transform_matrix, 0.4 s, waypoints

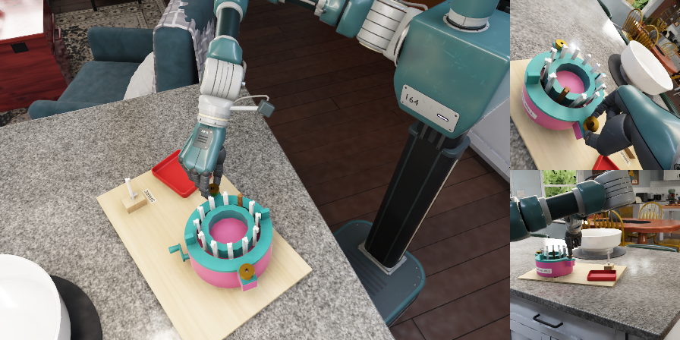R 551 -163 107, 2 5 -100, 89 46 4, 11, tips 16 29 124, 15 66 125, 7 45 63, -10 43 56, -22 42 51. Base. Camera 785 281 721, -41 -52 -75, -78 62 -1
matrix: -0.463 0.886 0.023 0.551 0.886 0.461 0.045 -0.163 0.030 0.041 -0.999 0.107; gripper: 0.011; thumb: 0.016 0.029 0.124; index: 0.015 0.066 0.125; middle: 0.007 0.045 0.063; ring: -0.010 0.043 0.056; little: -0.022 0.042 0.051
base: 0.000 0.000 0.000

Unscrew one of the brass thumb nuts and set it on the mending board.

matrix: -0.209 0.978 0.020 0.550 0.977 0.208 0.043 -0.163 0.038 0.029 -0.999 0.107; gripper: 0.017; thumb: 0.016 0.026 0.124; index: 0.015 0.069 0.125; ring: -0.010 0.043 0.057
